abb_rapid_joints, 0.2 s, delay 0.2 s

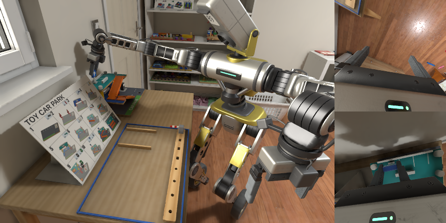R joints 108 86 -89 71 -108 92 37, 388 -673 224, 20 -29 -93, -83 -56 0, 35. L joints 109 46 -97 65 100 -102 68, 531 348 240, 0 0 -100, -75 66 0, 110. Torso joints 283. Base. Camera 901 355 613, -64 -57 -51, -67 74 2
T_ROB_R: MoveAbsJ [108.4,86.0,-89.2,70.9,-108.4,92.2,37.3], vmax, fine, tool0;
T_ROB_R: g_MoveTo 34.8;
T_ROB_L: MoveAbsJ [109.3,46.2,-97.3,65.4,99.6,-101.5,68.4], vmax, fine, tool0;
T_ROB_L: g_MoveTo 110.0;
Set_torso [283.2];
Set_base [0.0,0.0,0.0];

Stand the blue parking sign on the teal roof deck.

T_ROB_R: MoveAbsJ [108.1,86.3,-89.1,71.5,-108.4,91.8,37.6], vmax, fine, tool0;
T_ROB_R: g_MoveTo 24.8;
